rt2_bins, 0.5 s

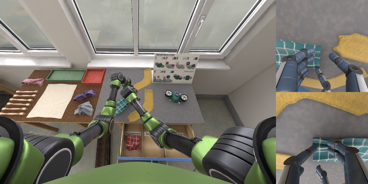R 533 62 797, 3 13 -99, -79 61 6, 25, tips 0 -22 145, 12 21 147, -12 20 147. L 615 94 807, -12 -5 -99, 66 -75 -4, 36, tips 0 27 145, 12 -27 147, -12 -26 147. Base. Head 0 57. Camera 104 1 1601, 54 0 -84, 0 -100 0

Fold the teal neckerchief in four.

0 129 129 119 128 128 128 203 128 128 128 128 128 128 128 128 128 118 134 110 134 125 125 181 128 128 128 128 128 128 128 128 128 128 128 128 128 128
